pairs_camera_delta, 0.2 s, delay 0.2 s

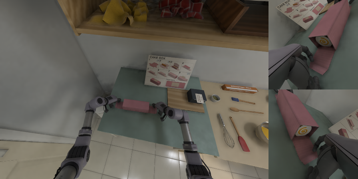R 203 187 809, -3 51 86, -47 -77 44, 27, tips 15 17 109, 23 74 110, 5 44 75, -11 40 66, -27 38 59. L -175 136 839, 4 51 86, -71 62 -34, 26, tips 16 -18 109, 23 -75 110, 5 -44 74, -11 -40 66, -27 -38 60. Base. Head 0 57. Camera 786, 0 -54 -84

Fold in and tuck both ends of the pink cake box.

R: position x=-9 y=+4 z=+10 rotation rx=-1.8 ry=+2.3 rz=+2.0 grip=-4 thumb thumb_x=+0 thumb_y=+3 thumb_z=+0 index index_x=+0 index_y=-2 index_z=+0 middle middle_x=+0 middle_y=+0 middle_z=+0 ring ring_x=+0 ring_y=+0 ring_z=-1 little little_x=+0 little_y=+0 little_z=+0 | L: position x=+9 y=+6 z=+8 rotation rx=-1.8 ry=-2.9 rz=-1.7 grip=-5 thumb thumb_x=-1 thumb_y=-3 thumb_z=-1 index index_x=+0 index_y=+4 index_z=-1 middle middle_x=+0 middle_y=+1 middle_z=+0 ring ring_x=+0 ring_y=+0 ring_z=-1 little little_x=+0 little_y=+0 little_z=-1 | base forward=+0 left=+0 turn_left=+0.0 | head pan=+0.0 tilt=+0.1
